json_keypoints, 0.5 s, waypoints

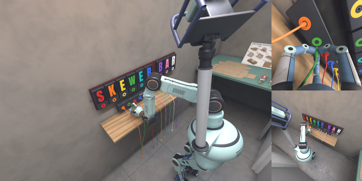R 538 235 866, 100 -2 -7, 1 -87 50, 6, tips 0 -12 132, 9 5 132, -10 5 131. Base. Camera -244 711 1661, 68 -47 -56, -62 -78 -10
{"arm": {"points": [418.5, 237.9, 874.4, 538.0, 246.7, 859.6, 538.3, 223.8, 872.8], "thumb": [0.0, -12.2, 131.6], "index": [9.4, 5.0, 132.2], "middle": [-9.6, 5.2, 131.1]}, "base": [0.0, 0.0, 0.000]}

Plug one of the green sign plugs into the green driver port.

{"arm": {"points": [418.6, 238.0, 874.1, 538.1, 246.1, 860.0, 538.4, 224.4, 872.5], "thumb": [-1.0, 5.0, 117.7], "index": [-9.6, -7.0, 113.0], "middle": [11.2, -8.8, 108.1]}}
